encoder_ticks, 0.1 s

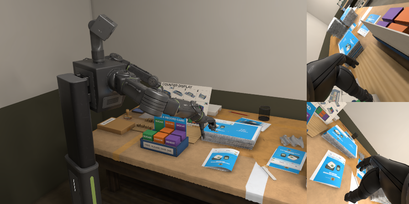R joints 85 108 -111 124 36 -28 40, 392 -459 1039, 19 -16 -97, 98 9 17, 67, tips 13 -1 104, 20 79 105, 5 79 105, -8 34 55, -18 32 50. L joints 91 30 -119 82 101 -27 -25, 581 85 988, 12 11 -99, -38 92 6, 78, tips 13 6 104, 20 -85 106, 5 -84 105, -8 -34 55, -18 -33 50. Torso joints 858. Base. Camera -641 -1327 1672, 59 74 -33, 78 -63 -3
3018,3276,780,3462,2456,1725,2503,67,13,-1,104,20,79,105,5,79,105,-8,34,55,-18,32,50,3079,2393,693,2986,3197,1741,1765,78,13,6,104,20,-85,106,5,-84,105,-8,-34,55,-18,-33,50,858,0,0,2048

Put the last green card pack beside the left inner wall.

3017,3276,780,3461,2457,1726,2502,67,13,0,104,20,79,105,5,79,105,-8,34,55,-18,32,50,2977,2367,792,2766,3321,1640,1517,78,13,6,104,20,-85,105,5,-84,105,-8,-34,55,-18,-32,50,858,0,0,2048
